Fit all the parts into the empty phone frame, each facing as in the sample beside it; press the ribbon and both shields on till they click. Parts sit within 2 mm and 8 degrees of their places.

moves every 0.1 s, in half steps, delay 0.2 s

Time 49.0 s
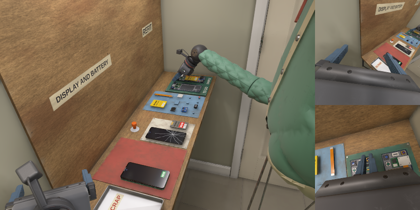C533 R512660555439577522534500594009e618631441 L441597331459538583591513539110e565638244

hold
hold
R501494496
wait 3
R501500498
R501506498
R501510498
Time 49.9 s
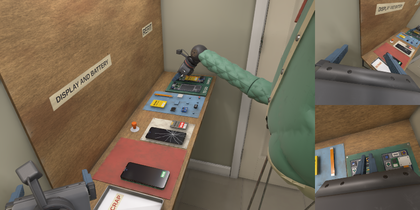C533 R512660555440577522534500594009e618632441 L441597331459538583591513539110e565638244

R501510498
R501506496
R501502496500500500506
hold
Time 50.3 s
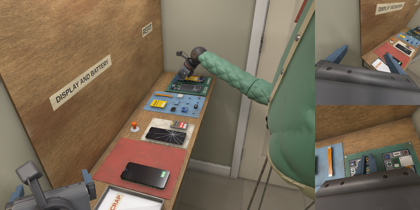C533 R512663555439577522534500594009e618632441 L441597331459538583591513539110e565638244

hold
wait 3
R501490498
R501486496
R506478485
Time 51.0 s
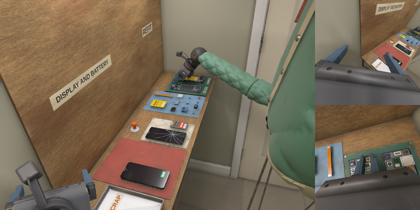C533 R512663555440577522534500594015e618632441 L441597331459538583591513539110e565638244

R512474470500500500521
R521476446
R528480423e541512449
R533486403e550514433
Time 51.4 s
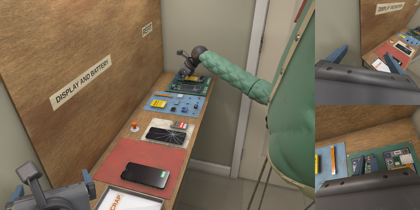C533 R513659551440577522534500594015e621633437 L441597331459538583591513539110e565638244

R536488398e552512423
R538494392e550510416
R538496392e549506412
R540500393e550504410
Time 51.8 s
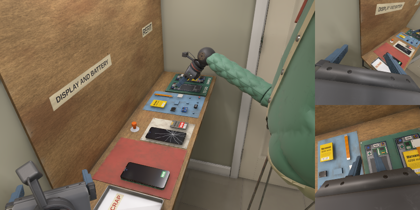C533 R520657532440577522534500594036e632635421 L441597330459538583591513539110e565638244

R540502393e548500408
R536502398e545498411
R532504407e539494417
R527506424
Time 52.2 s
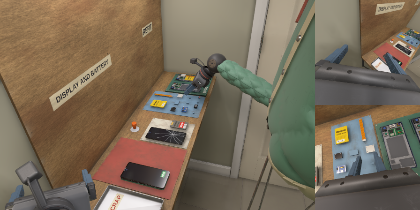C533 R528657510440577522534500594036e642635401 L441597331459538583591513539110e564638244

R523508440
R514508462
R508508477
hold
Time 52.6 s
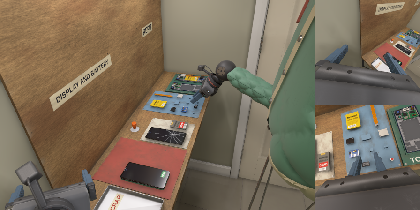C533 R533659496440577522534500594036e648634389 L441597330459538583591513539110e564638244

R501502496
hold
hold
R502496499
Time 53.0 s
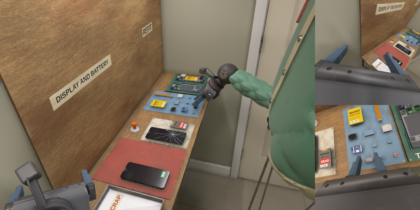C533 R533660494440577522534500594036e648634388 L441597331459538583591513539110e564638244

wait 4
R502498501
hold
hold
R501498498
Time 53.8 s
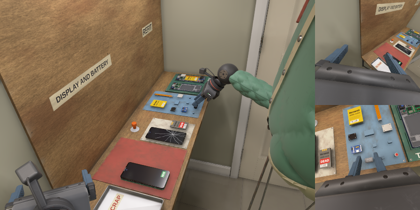C533 R534660494440577522534500594036e648634388 L441597331459538583591513539110e564638244

hold
R501500498
R501506498
R501510498
R501512498
R501508498
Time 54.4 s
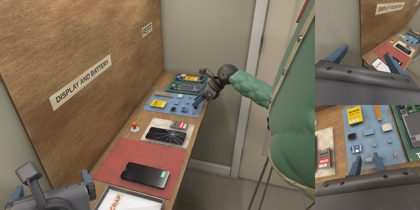C533 R533662494440577522534500594036e648634387 L441597331459538583591513539110e564638244

R502504499
R502500499
hold
R501498498500500500487
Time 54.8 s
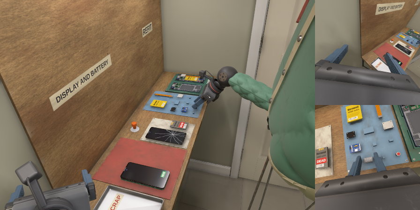C533 R534663494440577522534500594036e648634387 L441597331459538583591513539110e564638244

hold
hold
hold
hold
hold
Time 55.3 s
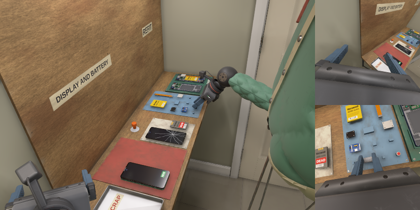C533 R533664494440577521534500594025e647634387 L441597331459538583591513539110e564638244

R502492499500500500497
R502486501
R504478509
R506474522e504498530
R510474546e505496549
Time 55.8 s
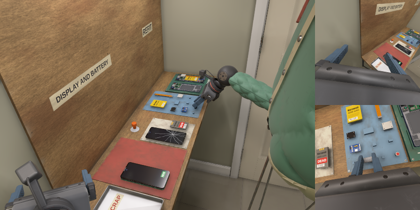C533 R534662495440577521534500594025e647634388 L441597331459538583591513539110e564638244

R516478571e501496565
R519484590e498496576
R520490599e496494582
R521496597e493494579
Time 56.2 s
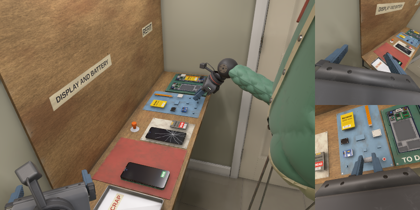C533 R536658508440577521534500594025e648633400 L441597331459538583591513539110e564638244

R521500589e492492568
R517504573e491494556
R514504554e493494542
R508508531e495498526
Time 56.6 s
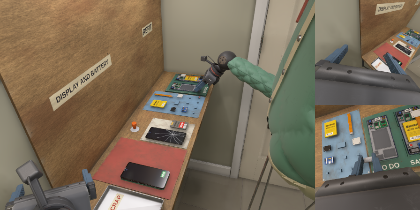C533 R540658527439577521533500594025e647632414 L441597331459538583591513539110e564638244

R503506518
hold
R502500501
hold
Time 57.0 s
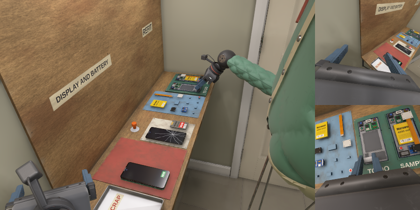C533 R541660532440577521533500594025e646631418 L441597331459538583591513539110e564638244

hold
hold
R501502496
R501508496
R501510496
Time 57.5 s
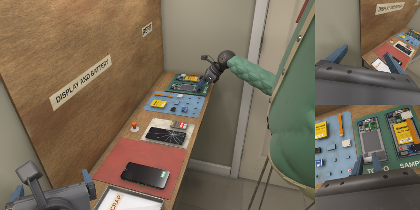C533 R541660532440577521533500594025e646631418 L441597331459538583591513539110e564638244

R501510498
R501506498
R501502498502500501506
hold
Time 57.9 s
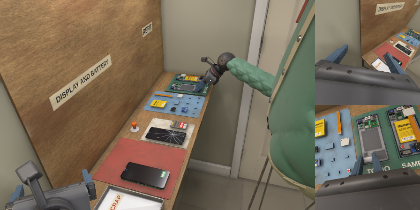C533 R541663532440577521534500594025e646632417 L441597331459538583591513539110e564638244

R502498499500500500500
hold
hold
hold
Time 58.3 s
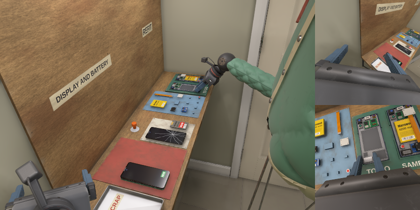C533 R541663532439577522534500594031e646632417 L441597331459538583591513539110e564638244

R501492498
R499488496
R495478488
R490474476500500500517
R479474455
R468478435501500502500
